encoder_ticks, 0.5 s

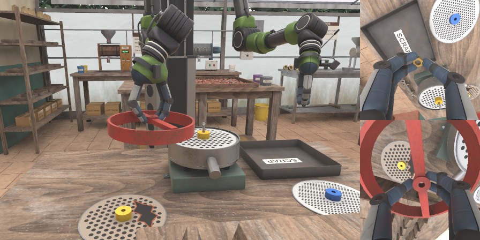R joints 23 3 99 -38 -88 -112, 446 -447 1023, 0 0 -100, 7 100 0, 22, tips 0 -19 145, 12 19 146, -12 20 147. L joints -15 15 86 27 -71 136, 579 39 1032, -1 0 -100, 55 -84 -1, 7, tips 0 12 145, 12 -13 146, -12 -12 146. Torso joints 843. Base. Camera 1016 -774 1189, -78 57 -26, 59 81 0
2305,2079,3180,1618,1052,775,22,0,-19,145,12,19,146,-12,20,147,1878,2214,3025,2355,1242,3596,7,0,12,145,12,-13,146,-12,-12,146,843,0,0,2048

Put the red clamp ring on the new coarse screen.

2025,1975,3293,1581,863,984,7,0,0,137,12,2,140,-12,2,140,1878,2214,3025,2355,1243,3596,0,0,6,143,12,-7,144,-12,-6,144,843,0,0,2048
